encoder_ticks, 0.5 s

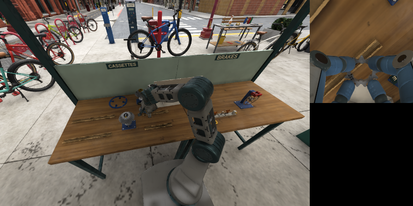R joints 52 -91 21 107 16 36 29, 553 85 94, 33 -1 -94, 94 -1 33, 34, tips 0 -26 157, 27 0 158, 0 27 157, -28 0 157. Torso joints 595. Base. Head -12 45. Camera 19 146 720, 69 -15 -71, -21 -98 0
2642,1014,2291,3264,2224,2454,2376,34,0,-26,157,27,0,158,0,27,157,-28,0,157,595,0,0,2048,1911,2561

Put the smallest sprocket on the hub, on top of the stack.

2508,1109,2277,3146,2201,2668,1887,19,0,-18,155,14,0,153,0,14,152,-15,0,152,595,0,0,2048,1911,2561
